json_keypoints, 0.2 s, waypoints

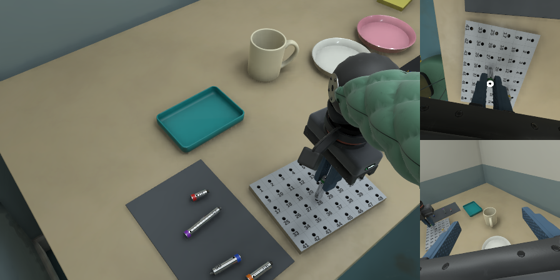R 705 -95 328, 64 71 -29, 76 -64 9, 110. L 597 359 79, 0 0 -100, 95 -32 0, 12. Camera 497 758 627, 42 -46 -78, -73 -68 1
{"right": {"points": [628.9, -181.0, 362.7, 655.7, -53.5, 322.0, 754.7, -136.9, 333.6]}, "left": {"points": [597.6, 359.0, 198.8, 612.2, 353.9, 78.7, 582.2, 363.9, 78.8]}}

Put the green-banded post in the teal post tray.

{"right": {"points": [628.6, -181.2, 362.7, 655.5, -53.7, 322.1, 754.5, -137.1, 333.9]}, "left": {"points": [596.8, 358.5, 222.3, 611.4, 354.4, 102.9, 593.4, 362.9, 102.1]}}
